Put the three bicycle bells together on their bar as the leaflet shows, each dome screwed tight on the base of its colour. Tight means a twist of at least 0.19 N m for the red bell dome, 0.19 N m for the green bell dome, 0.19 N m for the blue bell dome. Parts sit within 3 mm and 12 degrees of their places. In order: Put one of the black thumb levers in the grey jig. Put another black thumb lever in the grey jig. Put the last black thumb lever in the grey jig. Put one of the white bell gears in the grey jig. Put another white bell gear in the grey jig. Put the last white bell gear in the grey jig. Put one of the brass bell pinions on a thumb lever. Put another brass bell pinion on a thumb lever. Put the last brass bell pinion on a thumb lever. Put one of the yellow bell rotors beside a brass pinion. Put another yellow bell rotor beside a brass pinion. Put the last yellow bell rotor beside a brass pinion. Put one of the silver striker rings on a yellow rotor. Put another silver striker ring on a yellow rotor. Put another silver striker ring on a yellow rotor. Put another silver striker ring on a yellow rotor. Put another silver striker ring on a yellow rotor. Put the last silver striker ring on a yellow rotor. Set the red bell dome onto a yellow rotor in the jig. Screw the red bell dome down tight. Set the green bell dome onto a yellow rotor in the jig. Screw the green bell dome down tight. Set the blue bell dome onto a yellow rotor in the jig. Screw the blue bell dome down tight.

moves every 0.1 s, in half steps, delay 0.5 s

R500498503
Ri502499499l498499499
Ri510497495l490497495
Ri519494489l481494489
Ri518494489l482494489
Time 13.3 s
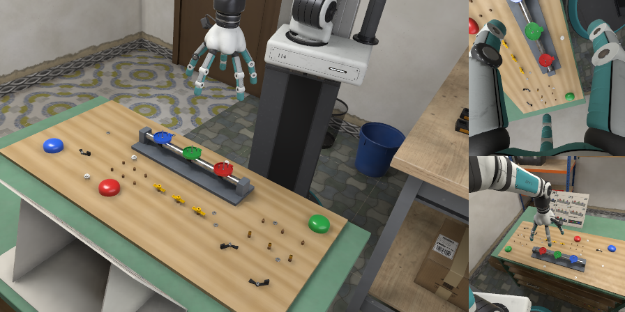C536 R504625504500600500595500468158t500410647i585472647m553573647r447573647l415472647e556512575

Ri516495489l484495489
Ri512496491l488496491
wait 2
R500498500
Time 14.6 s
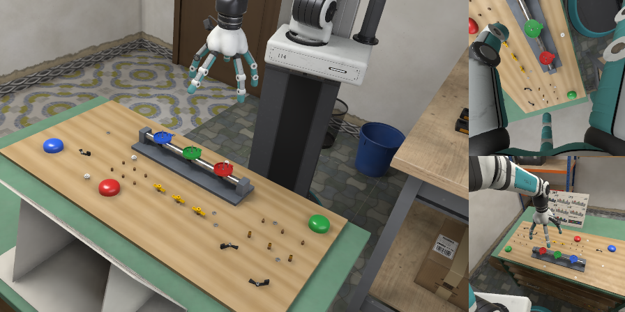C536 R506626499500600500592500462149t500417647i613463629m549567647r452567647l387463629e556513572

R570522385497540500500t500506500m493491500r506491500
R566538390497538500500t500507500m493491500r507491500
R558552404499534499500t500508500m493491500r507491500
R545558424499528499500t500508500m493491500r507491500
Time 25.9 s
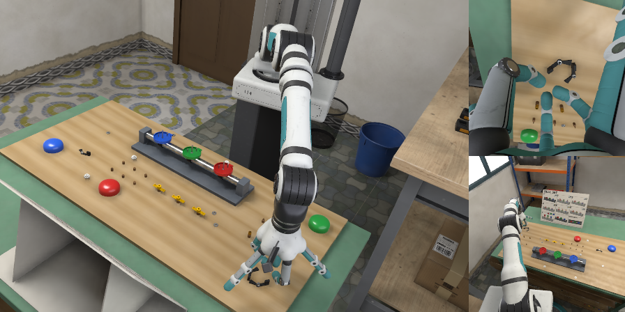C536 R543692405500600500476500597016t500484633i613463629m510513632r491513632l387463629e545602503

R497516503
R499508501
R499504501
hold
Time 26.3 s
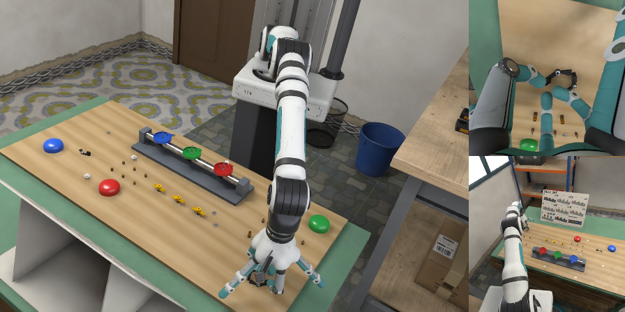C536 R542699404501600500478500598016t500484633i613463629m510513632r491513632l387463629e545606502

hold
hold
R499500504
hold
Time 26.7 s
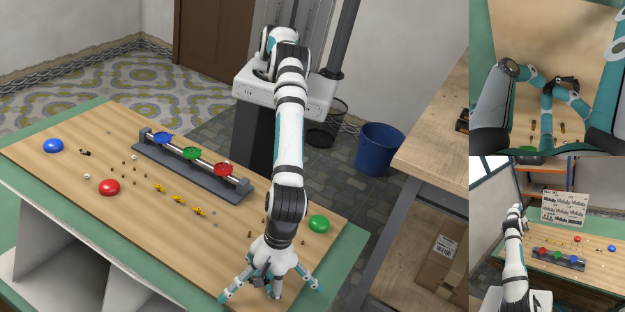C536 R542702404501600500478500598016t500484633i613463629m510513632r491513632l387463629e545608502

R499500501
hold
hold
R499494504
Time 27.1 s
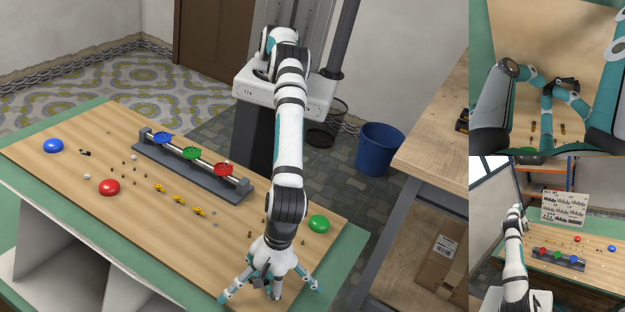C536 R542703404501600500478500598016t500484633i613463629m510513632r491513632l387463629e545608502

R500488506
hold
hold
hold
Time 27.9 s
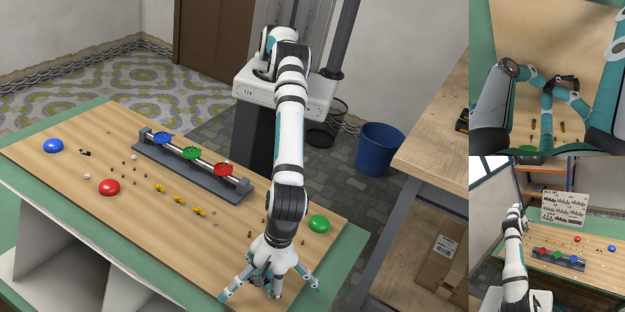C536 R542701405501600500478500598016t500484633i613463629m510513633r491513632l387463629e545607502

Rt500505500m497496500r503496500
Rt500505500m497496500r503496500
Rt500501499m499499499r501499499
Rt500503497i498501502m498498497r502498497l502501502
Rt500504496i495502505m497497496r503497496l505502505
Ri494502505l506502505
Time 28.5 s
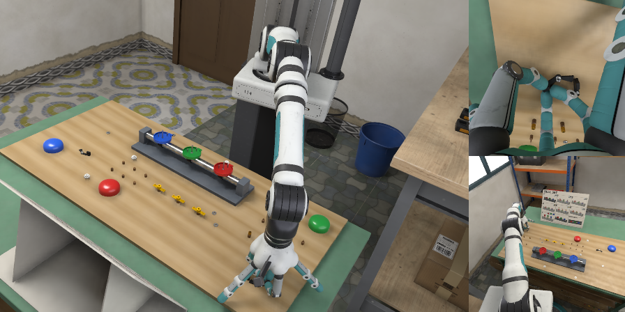C536 R542701405501600500478500598006t500490633i613463629m507509633r493509633l387463629e545607502

Ri494502505l506502505
Ri494502505l506502505
Ri494502505l506502505
R497494503i494502505l506502505
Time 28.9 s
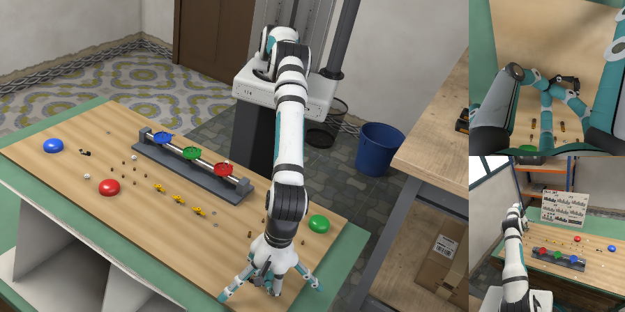C536 R542701405501600500478500598005t500491633i612464630m507508633r493508633l388464630e545607502

R499486504t500504497i497501502l503501502
R499472507
R495450517500498500500
R490428532500492500500
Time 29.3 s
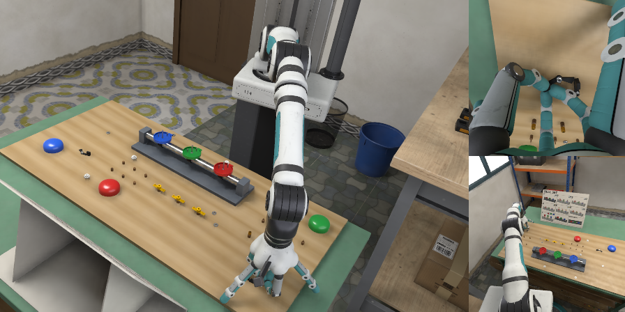C536 R542701405501600500478500598004t500491633i605466636m507508633r493508633l395466636e545607502

R486418554500486500500
R479420576500482500500
R475436593500478500500
R472456605501474501500
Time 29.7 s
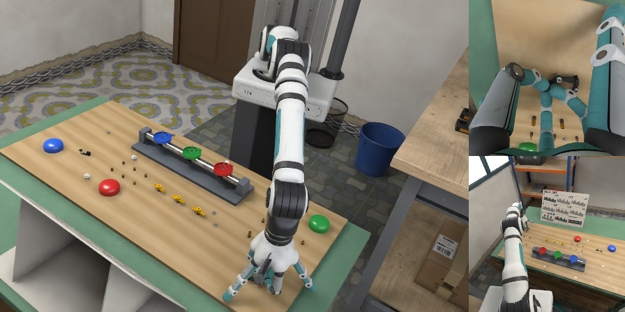C536 R542698405501600500478500598004t500491633i599468641m507508633r493508633l402468641e545602503

R470474616501472501500
R466488623501470501500
R465496630501468499500
R465498630501466499500
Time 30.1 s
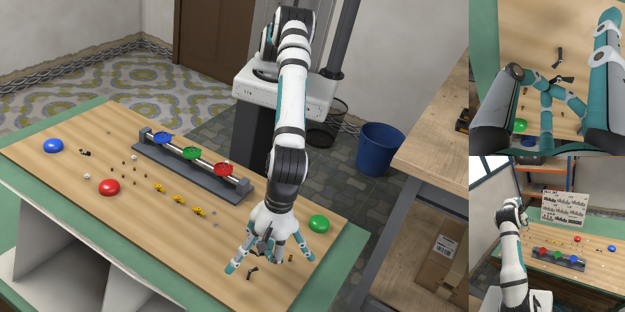C536 R538682418500600499468501595004t500491633i597469642m507508633r493508633l403469642e543578515

R465498630503466500500
R465500630501468501500
R466500629501468501500
R466498626501468501500
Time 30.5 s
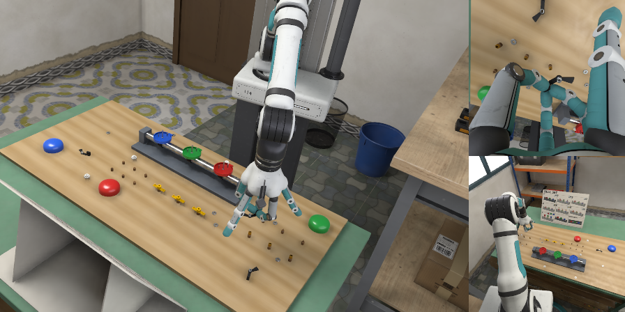C536 R532677443500600499448501585004t500491633i597469642m507508633r493508633l403469642e541559532

R470498613503472500500
R475498593501478499500
R482498567503484500500
R486498545501490501500
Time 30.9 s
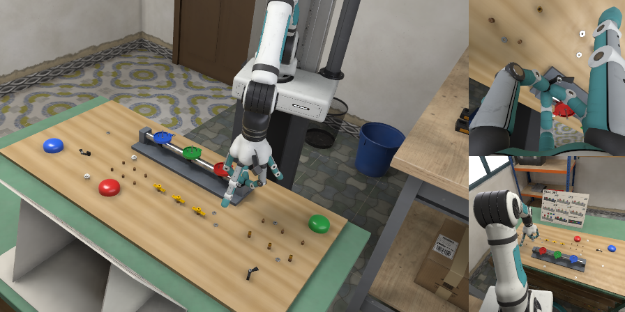C536 R525677470500600499429501570004t500491633i597469642m507508633r493508633l403469642e540548550

R493500523m497498498r504497497
R496500510500498500500
hold
hold
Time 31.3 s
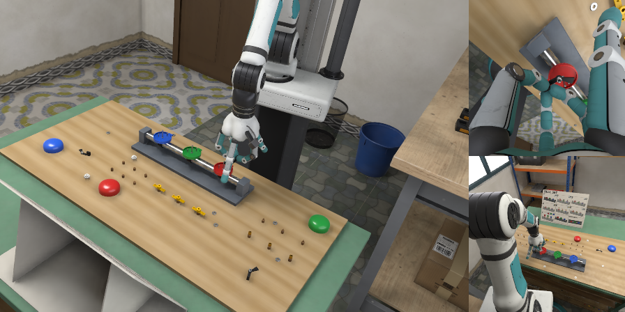C536 R519677493501600499417501555004t500491633i597469642m507508633r493508633l403469642e540543564

hold
R500502503
R499506501
R499514501
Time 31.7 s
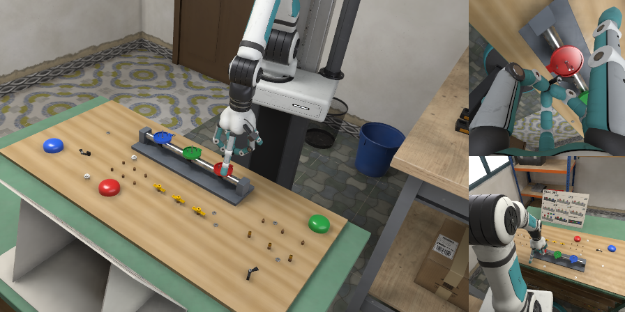C536 R518677497500600499415500552004t500491633i597469642m507509633r493508633l403469642e540543566

R499518501
R499522501
R499520501
R499516501
R500510503
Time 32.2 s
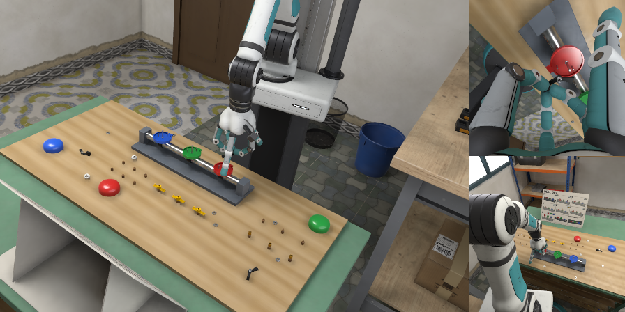C536 R518678497500600500415500552004t500491633i597469642m507509633r493508633l403469642e540543564

R499506504
hold
R497502503
R497500503
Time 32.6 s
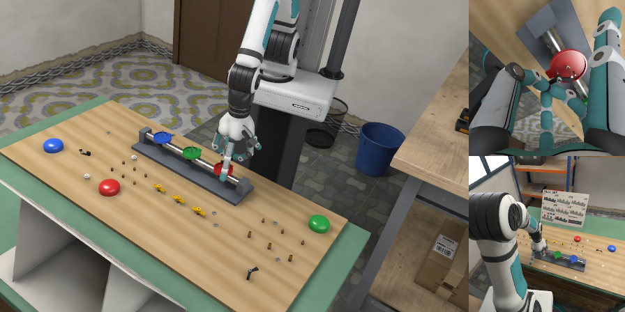C536 R518683497500600500415500552004t500491633i597469642m507509633r493508633l403469642e539544561

R499500504
R502498504
R504500501
hold
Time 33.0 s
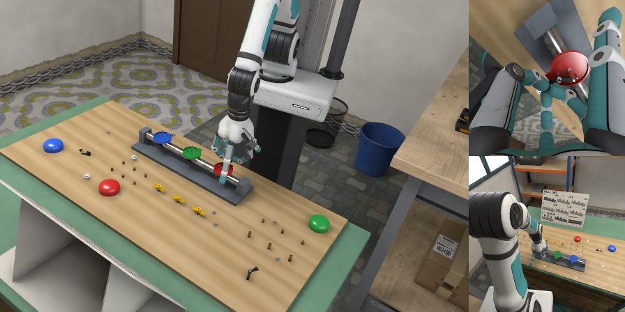C536 R518684497500600500415500552004t500491633i597469642m507509633r493508633l403469642e539544560

R501500499t500504497m498498499r505497497
R499498499
hold
R497500500
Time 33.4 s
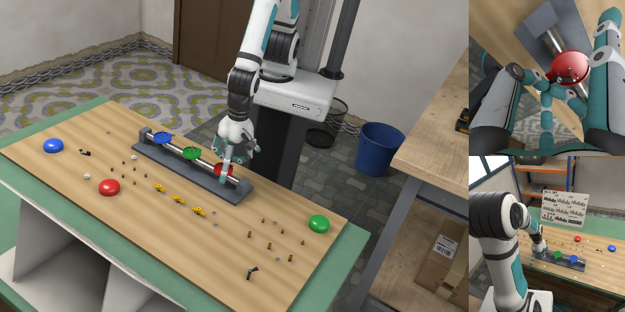C536 R518685497500600500415500552004t500491633i597469642m507509633r493508633l403469642e539544560

R496500502
R494498503
R496498504m497496496r504497496
R497500506
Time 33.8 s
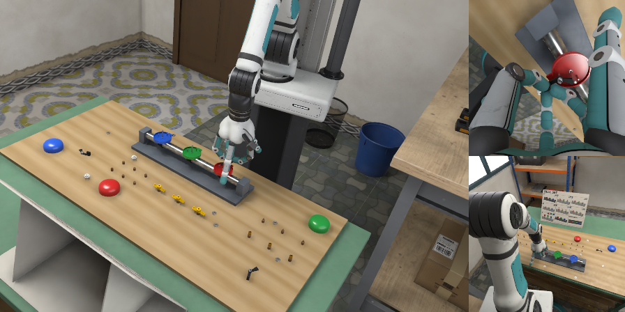C536 R518685497500600500415500552004t500491633i597469642m507509634r494508633l403469642e539545560

hold
R500498506
R501498501
R501500499
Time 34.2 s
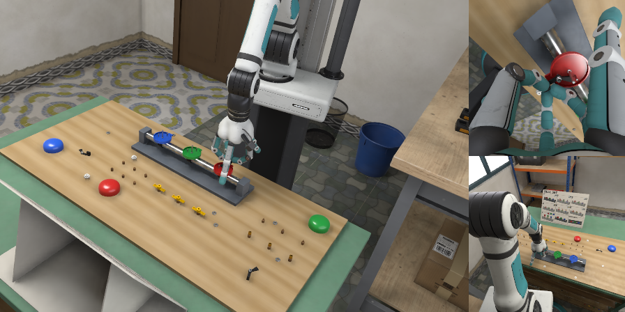C536 R517685497500600500415500552004t500491633i597469642m507509634r494509633l403469642e538545560

hold
hold
hold
R499502501
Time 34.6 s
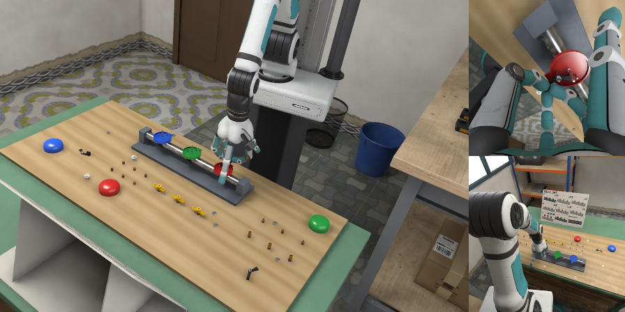C536 R518685497500600500415500552004t500491633i597469642m507508633r495509633l403469642e538545560

R499506501
R499506501
R500504503
R500502503
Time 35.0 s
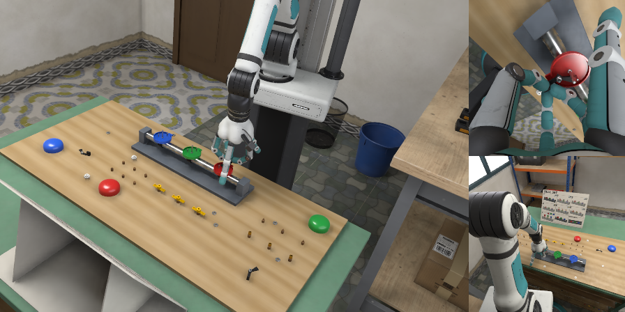C536 R518685497500600500415500552004t500491633i597469642m507508633r494509633l403469642e538545559

hold
hold
Rt500503498i504499498m497497498r502497498
Rt500501499i501500499m499499499r501499499l499500499
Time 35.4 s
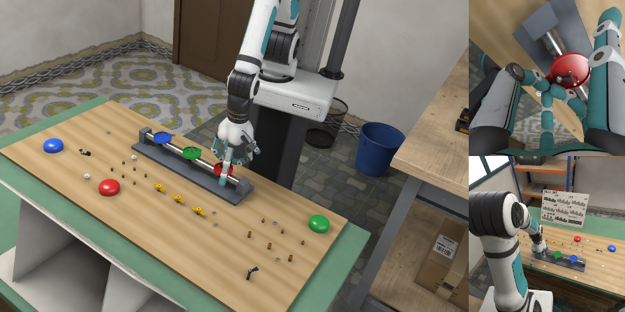C536 R518686497500600500415500552004t500491633i597469642m507508633r494509633l403469642e538545558

Rt500499500i499500500m500501500r500501500l499500500
Ri498501502r500501500
Rt500499500i500500501m501501500r500501500l498499499
Rm501501500r499501500
Rt500496500m502503500r498503500l499499499
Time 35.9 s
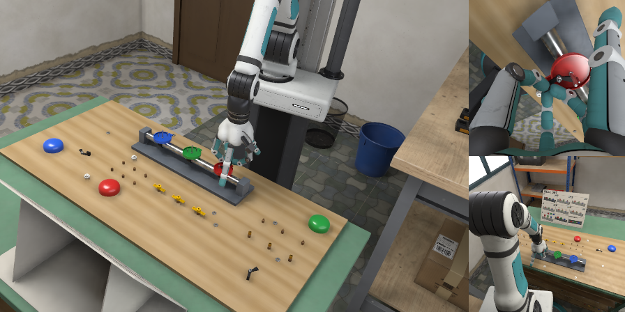C536 R518687497500600500415500552004t500491633i599468641m507508633r494508633l403469642e538545558

Ri501500500r499502500
hold
hold
R499498501t500500499i500499500
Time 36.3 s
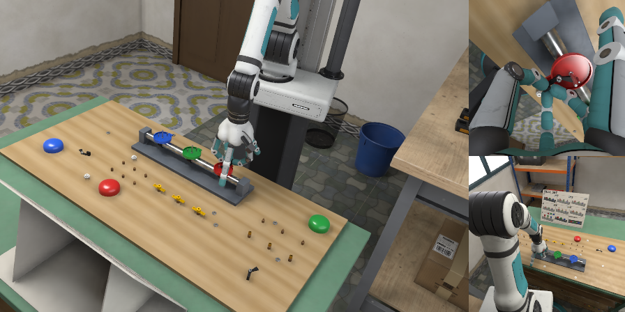C536 R518687497500600500415500552007t500490633i598468641m508509633r493510633l402468641e538545558

R499490501i500499500l497499498
R499480501
R500466500500498500500i506498495m499499500l494498496
R501462496500492500500l488497492
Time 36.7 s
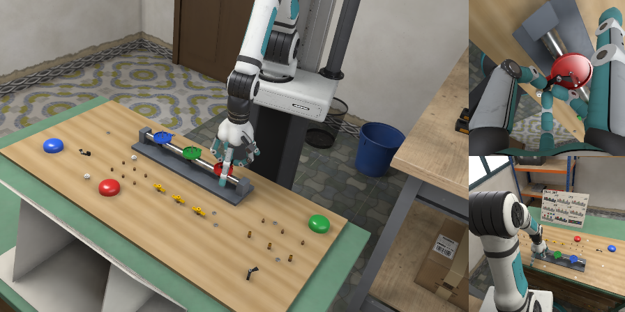C536 R518687497500600500415500552013t500486633i598469641m509512633r492512633l405469643e538545558

R502470483500478500500i511497491l491497493
R504486466500462500500i511497491l489496491
R507496444500442500500i509497493
R510498430500424500500i505498496l492498493
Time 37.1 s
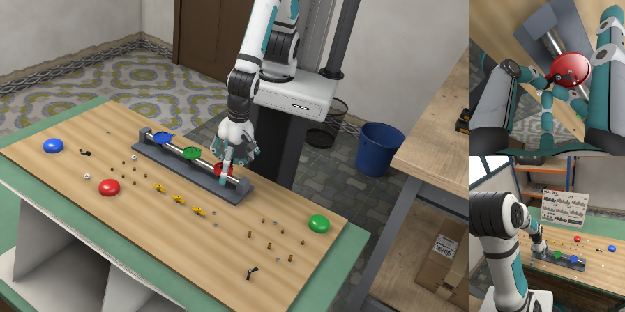C536 R518684497500600500415500552013t500486632i599468641m510512633r492512633l404469643e539544561

R510498417500408500500i504499497
R511498410500400500500i504499496l496499497
R514498407500398500500
R514498407499396499500i504499496
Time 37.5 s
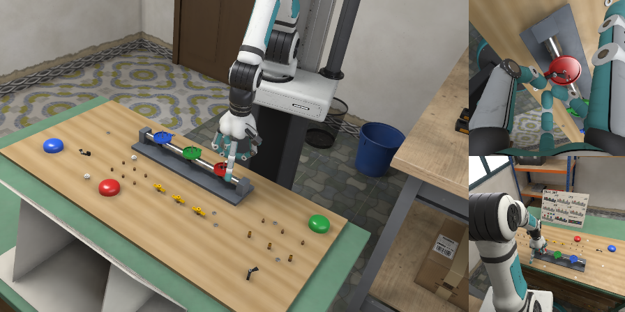C536 R519679491500600500406500533012t500486632i606466636m509511633r492512633l395466636e539545559

R513498409499396499500i502499498
R513498409499396499500
R513498409499398499500
R511498407497398500500i504499496
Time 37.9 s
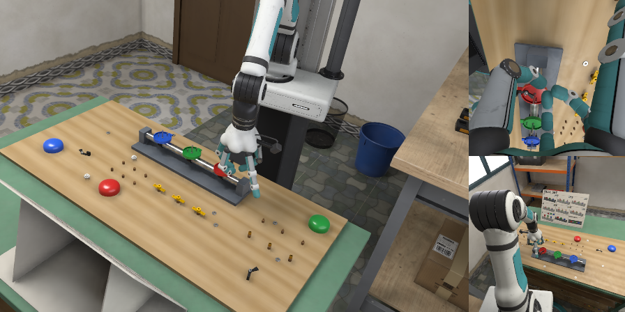C536 R521679473500600501406500465012t500486632i609465632m509511633r492512633l390464632e539551546

R511498407497396500500
R513498409499396499500
R514500407500396500500i502499498
R514502407497396500500
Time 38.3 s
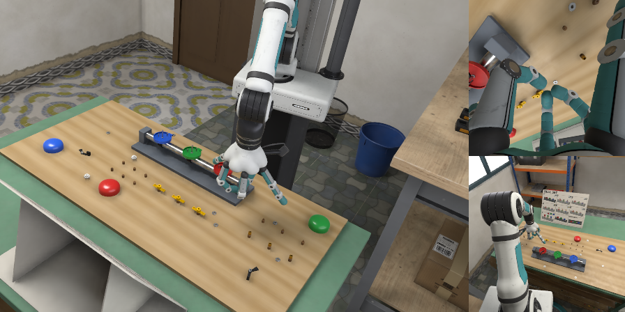C536 R524679452500600501457501410012t500486632i609465633m509511633r492512633l387463629e538559533

R513512409497400500500
R510524415497404500500i504499496
R509540427499416499500
R507548442499432499500
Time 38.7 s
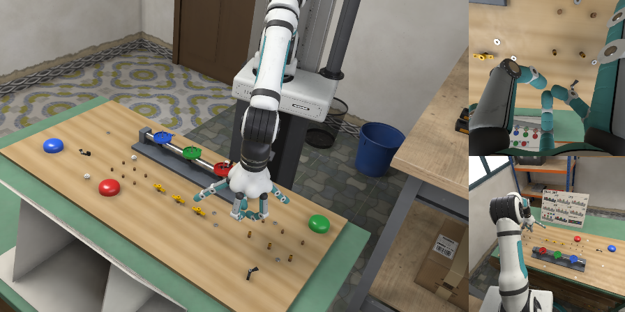C536 R527679432501600501532501405012t500486632i609465632m509511633r492512633l387463629e539572520

R505542462497454500500i502499498
R503526479497472500500
R501510490497488500500
Ri504499496
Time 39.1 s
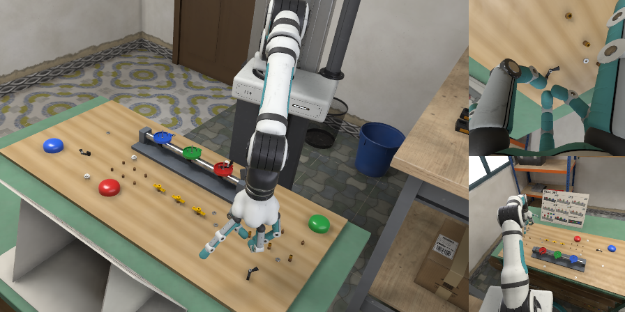C536 R529683413500600501587500450012t500486632i609464632m509511633r492512633l387463629e539592508

hold
hold
R499500507t500498501m501502500r499501500
R499504510500502500500r498501500
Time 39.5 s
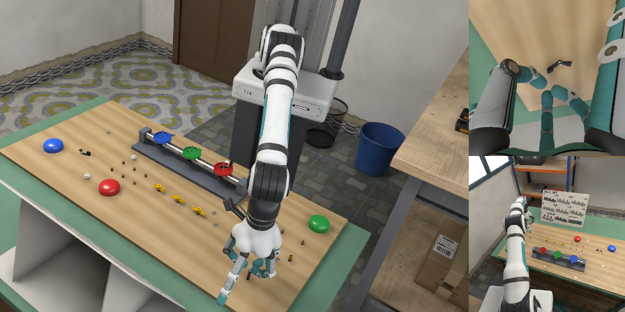C536 R531691405500600501598500479012t500486632i609464633m509511633r492512633l387463629e540603503

R499510513500504500500t500498500
R501518514500504500500
R502524513
R501528511500502500500
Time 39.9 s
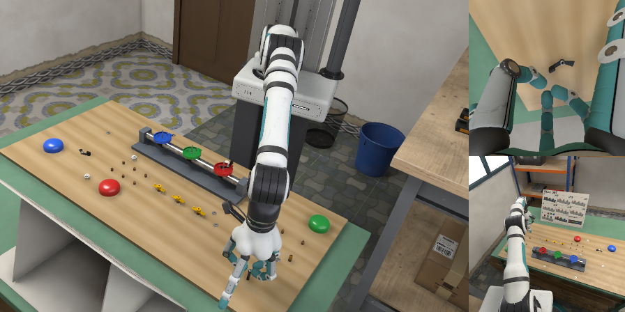C536 R531691405500600500598500479012t500486632i610465632m509511633r492512633l387463629e540603503

R499526507
R499520504
R499512501
R499508501
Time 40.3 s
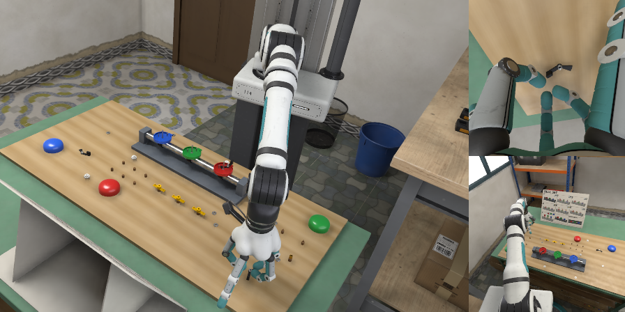C536 R531695407500600500597500477016t500484632i610465632m510513633r490513633l387463629e540601504

hold
hold
hold
Rt500503500i503499497m497497499r503497499
